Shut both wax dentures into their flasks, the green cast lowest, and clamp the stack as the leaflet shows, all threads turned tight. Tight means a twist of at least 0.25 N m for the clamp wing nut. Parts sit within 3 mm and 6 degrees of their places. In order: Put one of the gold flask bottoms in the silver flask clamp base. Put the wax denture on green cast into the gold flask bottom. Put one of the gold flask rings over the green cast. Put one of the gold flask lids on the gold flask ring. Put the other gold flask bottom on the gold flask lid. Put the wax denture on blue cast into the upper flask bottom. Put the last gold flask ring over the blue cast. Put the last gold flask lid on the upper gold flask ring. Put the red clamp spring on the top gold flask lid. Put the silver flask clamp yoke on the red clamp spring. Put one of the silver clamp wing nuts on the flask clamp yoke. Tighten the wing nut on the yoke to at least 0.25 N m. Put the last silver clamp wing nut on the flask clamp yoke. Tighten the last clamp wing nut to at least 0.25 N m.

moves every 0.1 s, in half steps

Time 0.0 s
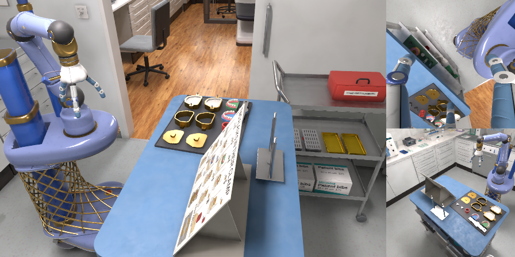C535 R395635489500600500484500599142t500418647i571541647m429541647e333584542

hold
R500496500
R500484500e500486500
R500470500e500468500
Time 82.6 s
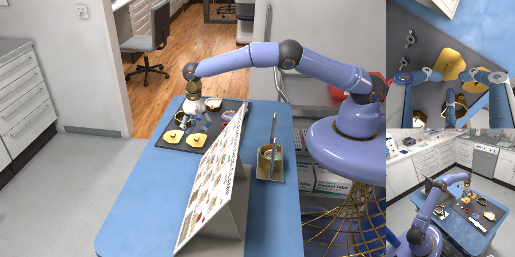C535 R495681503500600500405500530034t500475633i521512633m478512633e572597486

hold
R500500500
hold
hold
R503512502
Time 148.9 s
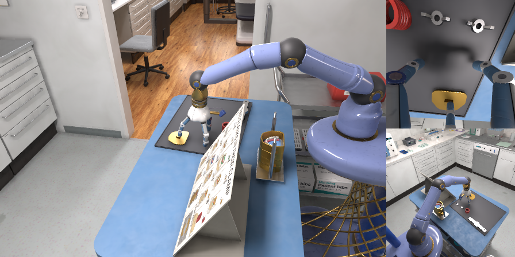C535 R499689504497600501438499421116t500437648i548528648m431539646e573595484

R519506493499500494500t500506500i493496500m518490504
R516506493t500507500i492495500m520489504
R509502496t500509500i491495499m514492501
R507498500t500510499i490494498m514492499
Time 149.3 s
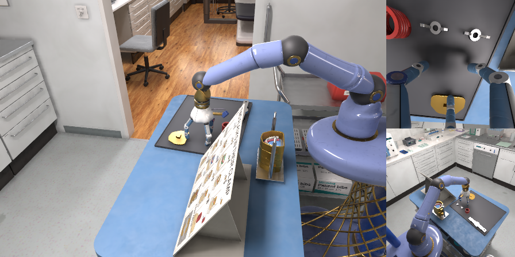C535 R502690503499600500438499421092t500444648i540523647m447530649e574593483

R503490499t500511498i489494497m515491498e500500493
R497480501500504500500t500512498i488493497m514492497
R491472499500522500500t500493500i503501498m497502498
R486470503500546500500t500495500i501501492m498501499
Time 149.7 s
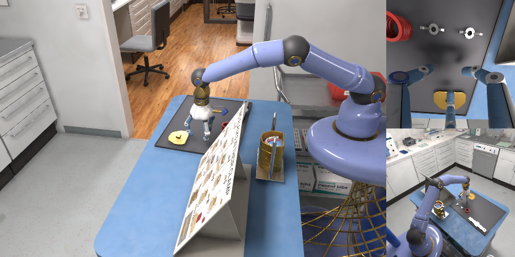C535 R501686503499600500430500428070t500451647i530517644m460523647e575592482

R480478502500570500500t500501500i498499488m501499497
R477484500500584500500t500512494i494497490m510494491
R474490500499588502500t500512493i492495495m510494489
R474492500499586502500t500511490i498499499m511494489
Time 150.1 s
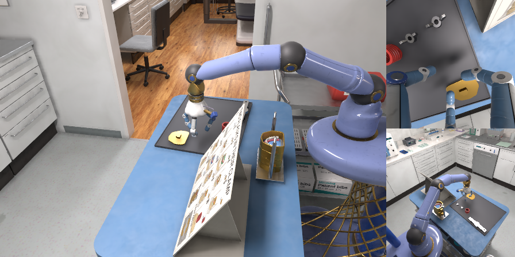C535 R496683503500600500402500480052t500462641i524514633m469517637e572597481

R478494501499572502500t500512490i496498499m510495493
R484496499500554500500m505498497
R492498502500530500500t500506497i498499500m503499499
Rt500504500m502498500
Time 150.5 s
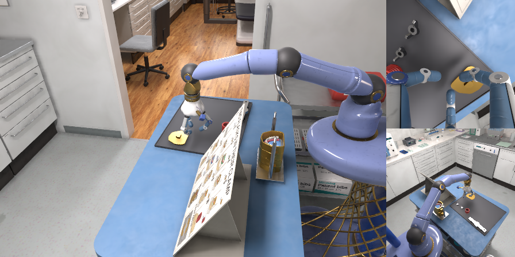C535 R493682503500600500401500513038t500472633i522513633m476514633e570601482

R499498502499502502500t500500503i493496497m508495496
Rt500505499i485491491m516491491
Rt500497499i501500500m500500501
R500500500t500502498i505503503m496502503
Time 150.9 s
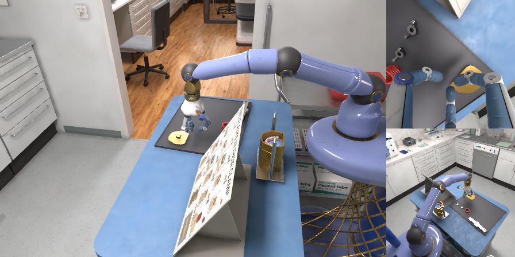C535 R493682504500600500401500513025t500474633i515509629m484509630e570601482

Ri509505505m492505505
Rt500502500
R500500500
R500502500
hold
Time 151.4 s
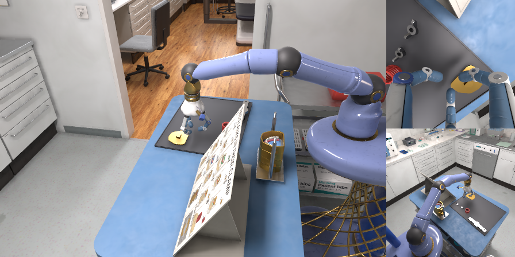C535 R493682503500600500401500513033t500475633i521512633m479513633e570601482

hold
hold
R488502504501502503500
R474506508502502508500
R458512514503506514500
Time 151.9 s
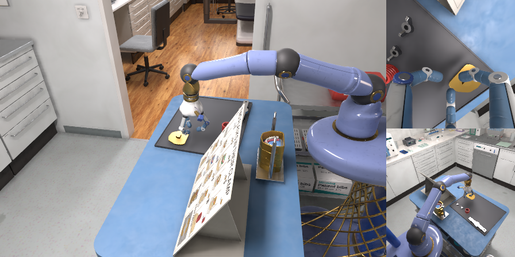C535 R490683504497600501401497514034t500475633i522512633m479513633e569603483

R450514516504508517500
R443518519504510517500
R446522519502510515500
R461530514500510512500
